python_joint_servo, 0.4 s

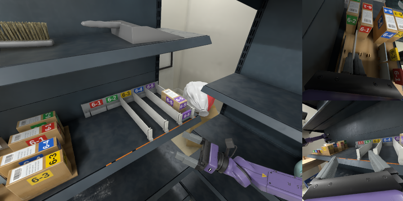R joints 90 76 64 122 56 -40 38, 473 -119 967, 40 90 15, 91 -41 1, 94. L joints 92 88 102 50 81 128 -134, 421 644 996, 38 -60 -70, -84 -54 0, 8. Torso joints 665. Base. Head 0 34. Camera 139 0 1399, 82 0 -57, 0 -100 0
right.servo_j([1.568, 1.327, 1.117, 2.137, 0.973, -0.701, 0.662])
right.gripper.move(0.094)
left.servo_j([1.603, 1.545, 1.775, 0.866, 1.422, 2.237, -2.331])
left.gripper.move(0.008)
torso.move(0.665)
base.move(0.000, 0.000, 0.000)
head.move(0.001, 0.602)

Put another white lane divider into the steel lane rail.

right.servo_j([1.569, 1.329, 1.116, 2.137, 0.972, -0.703, 0.664])
left.servo_j([1.717, 1.804, 1.798, 1.277, 1.523, 2.125, -1.969])
left.gripper.move(0.000)
